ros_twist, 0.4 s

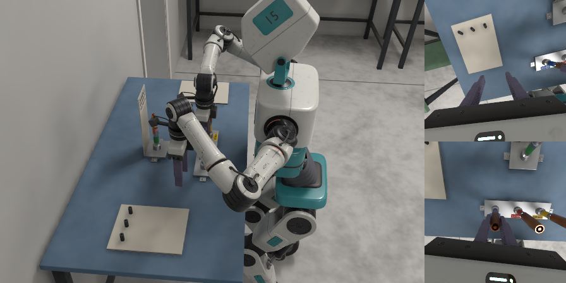R 328 104 986, 0 0 -100, -1 -100 0, 26. L 351 368 1047, 0 0 -100, 0 -100 0, 61. Base. Camera 78 1370 2008, 13 -77 -62, -98 -18 1

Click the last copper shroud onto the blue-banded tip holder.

right_twist: {linear: {x: 0.000, y: 0.001, z: 0.010}, angular: {x: 0.00, y: 0.00, z: 0.00}}
right_gripper: {position: 0.038}
left_twist: {linear: {x: 0.000, y: 0.000, z: 0.000}, angular: {x: 0.00, y: 0.00, z: 0.00}}
left_gripper: {position: 0.061}
cmd_vel: {linear: {x: 0.000, y: 0.000}, angular: {z: 0.000}}
